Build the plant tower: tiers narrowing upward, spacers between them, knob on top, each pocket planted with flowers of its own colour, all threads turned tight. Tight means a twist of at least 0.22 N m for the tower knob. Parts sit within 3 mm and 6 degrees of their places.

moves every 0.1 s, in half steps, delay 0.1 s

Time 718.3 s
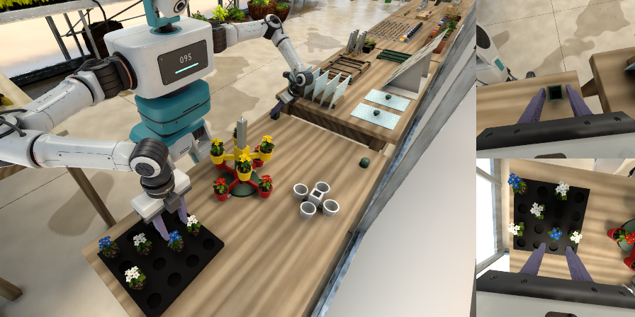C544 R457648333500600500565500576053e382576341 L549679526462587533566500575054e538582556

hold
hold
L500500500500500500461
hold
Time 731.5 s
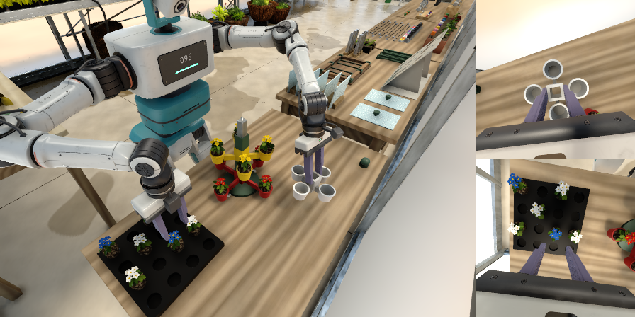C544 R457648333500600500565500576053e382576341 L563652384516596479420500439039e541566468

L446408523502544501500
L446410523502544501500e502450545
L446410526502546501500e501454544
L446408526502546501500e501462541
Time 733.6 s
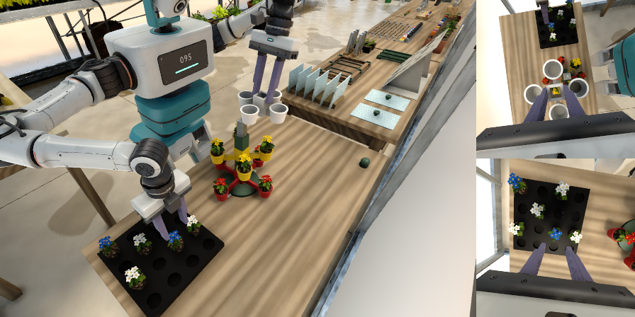C544 R457648333500600500565500576053e382576341 L517591407483597480424500565039e542541493

L477504500
L460506499
L447510499e489486494
L446514501
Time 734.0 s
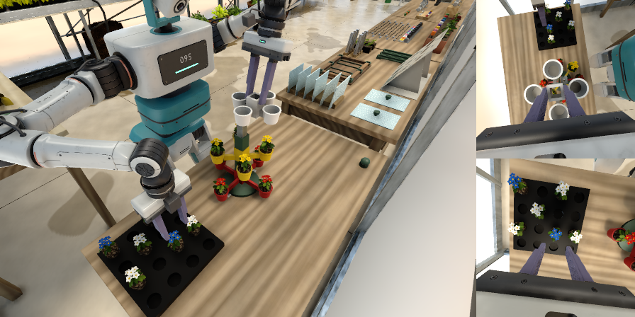C544 R457648333500600500565500576053e382576341 L511593407483597480424500565039e541541492

L454516500
L474520500
L490524500
L497526500
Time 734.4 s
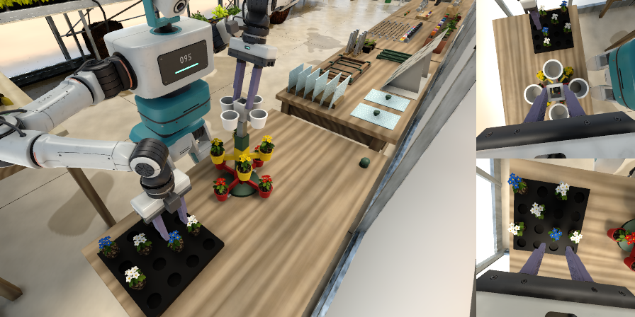C544 R457648333500600500565500576053e382576341 L503597407484597480424500565039e540539490

L500524500
L500516500
L500510500
hold
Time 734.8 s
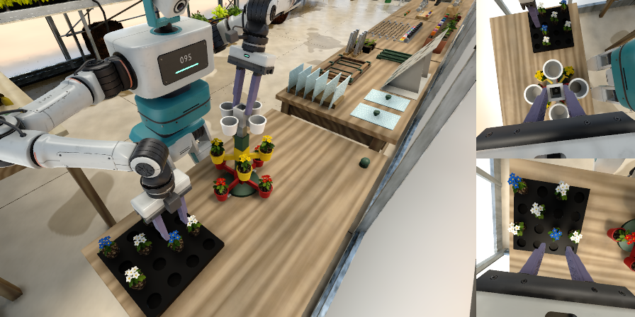C544 R457648333500600500565500576053e382576341 L502602407483597480424500565039e541541490

hold
hold
L500508500
L500520500
L502532501
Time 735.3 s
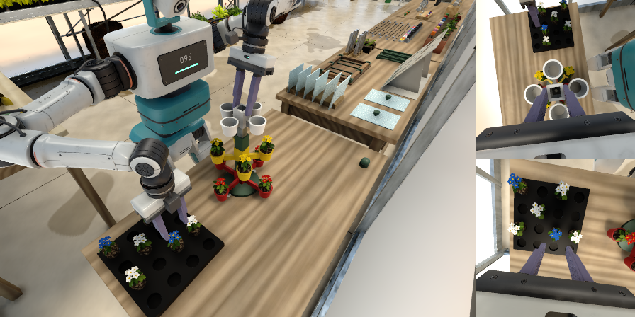C544 R457648333500600500565500576053e382576341 L502603407483597480424500565039e541541490

L502540501
L500536500
L500526500
L500514500
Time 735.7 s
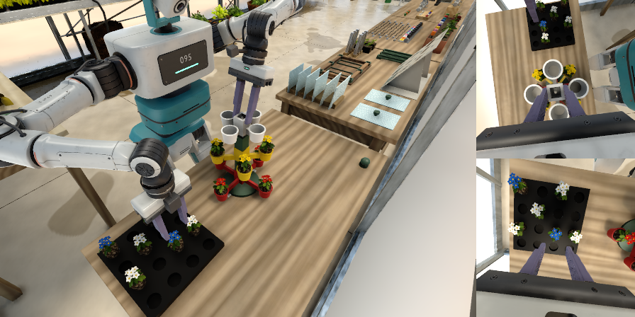C544 R457648333500600500565500576053e382576341 L502611407483597480424500565039e543545490

L500508500500500500519
L500504500
hold
hold
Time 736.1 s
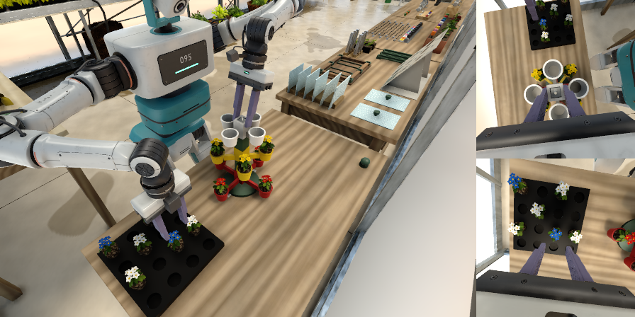C544 R457648333500600500565500576053e382576341 L502613407483597480424500565039e543546489

hold
hold
hold
hold
L500488500
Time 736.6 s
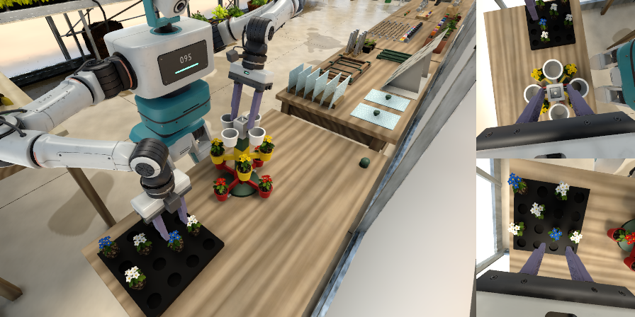C544 R457648333500600500565500576053e382576341 L502613407483597480424500565058e543546489

L502474501500500500496
L515464504
L533464506e499488520
L560480512
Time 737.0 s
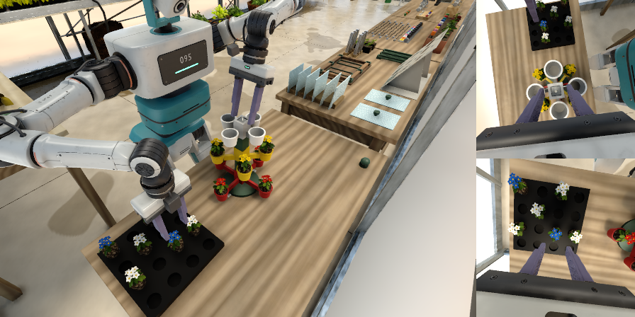C544 R457648333500600500565500576053e382576341 L504608407483597480424500565058e543544490

L583502517500498500500
L596518520499494502500
L598526521499490502500
L595536519496480502500
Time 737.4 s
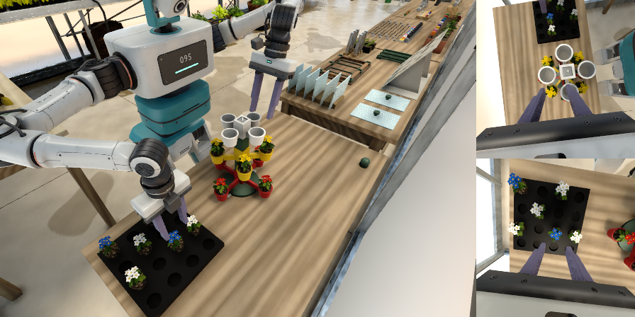C544 R457648333500600500565500576053e382576341 L521607411483596479422500563054e546548498

L592546516492468504500
L591552514489458504500
L591552514489454504500e508528555
L591552514489454504500e504526549
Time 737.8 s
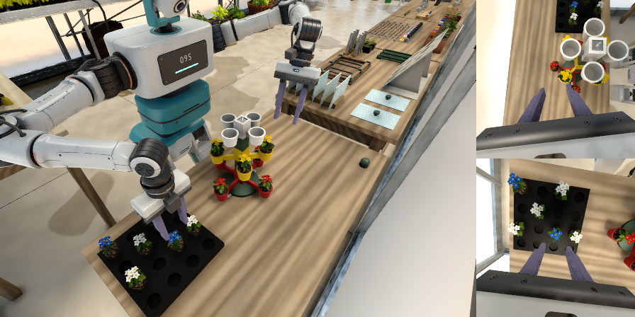C544 R457648333500600500565500576053e382576341 L542617415486594470410500544054e550556510

L591552514488454503500e504530547
L593554515486454502500e503530541
L593554515487454500500
L594552516487454497500
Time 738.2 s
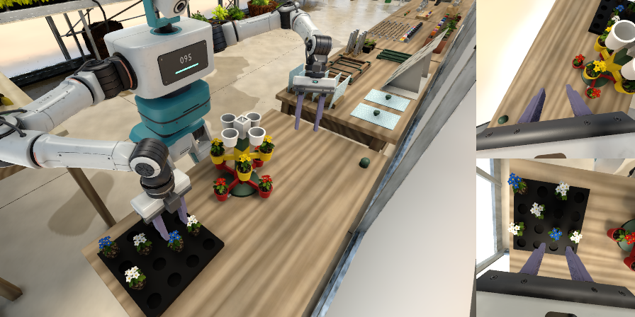C544 R457648333500600500565500576053e382576341 L562629418495591458400500510054e551562520

L594552516487454497500
L594552516487454497500
L596552517488454496500
L596552517488454493500
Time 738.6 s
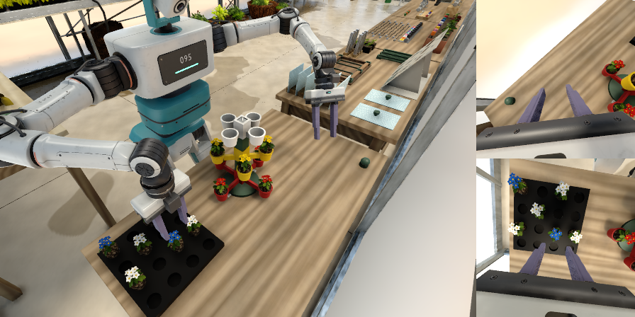C544 R457648333500600500565500576053e382576341 L581639421510587451402500479054e552568525

L596552520488454493500
L596552520488454493500
L598552521489452491500e507518472
L596552520490452490500e507518462
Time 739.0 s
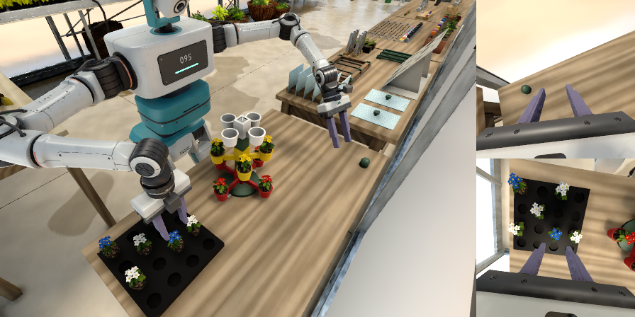C544 R457648333500600500565500576053e382576341 L605653426534581451418499442054e553574523

L595550522491454488500e508532458
L592548522491456488500
L585546521493458489500
L563534514497468490500
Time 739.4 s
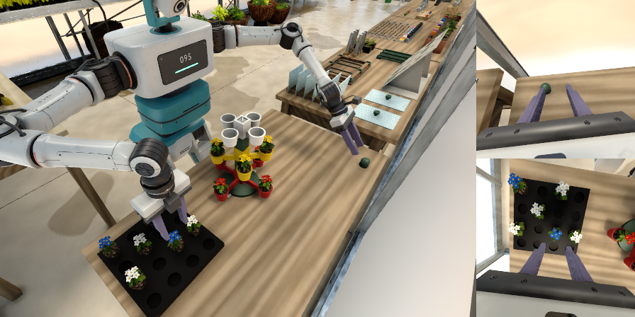C544 R457648333500600500565500576053e382576341 L626664431555574462443499418054e554581515

L539518508498480493500
L520506503498490496500
hold
hold
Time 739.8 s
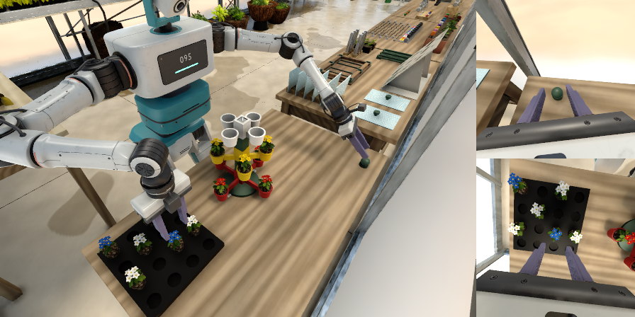C544 R457648333500600500565500576053e382576341 L636669434564571470458500409054e554587508

hold
L501508498
L504518498
L508532496
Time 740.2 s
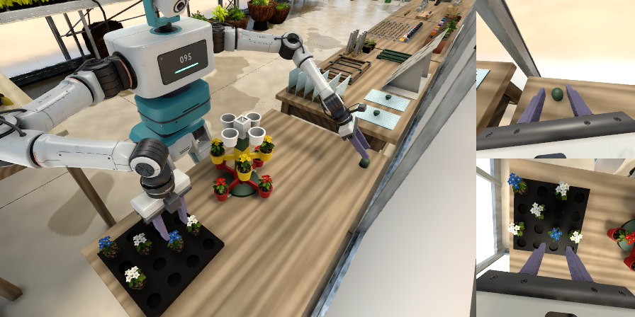C544 R457648333500600500565500576053e382576341 L636670433564571470458500409054e554587507

L512542491
L513546490
L513544493
L509534495
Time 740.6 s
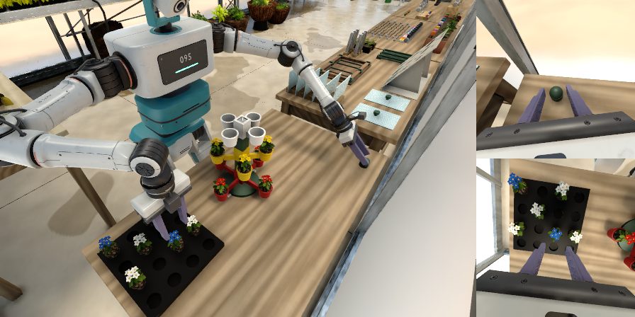C544 R457648333500600500565500576053e382576341 L638679432564571470458500409054e553593502

L505522497
hold
hold
L500500500500500500460
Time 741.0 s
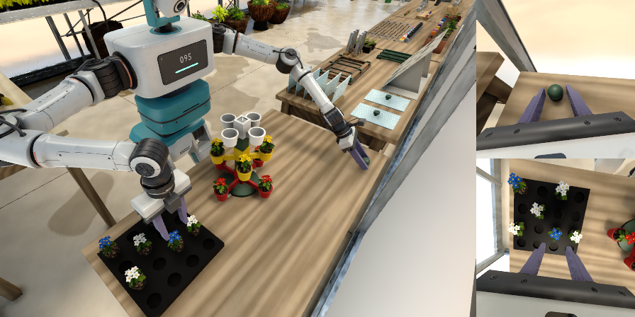C544 R457648333500600500565500576053e382576341 L640684431564571470458500409054e551598498

L502500501500500500460
L500500500500500500460
L500500500500500500460
L500500500500500500490
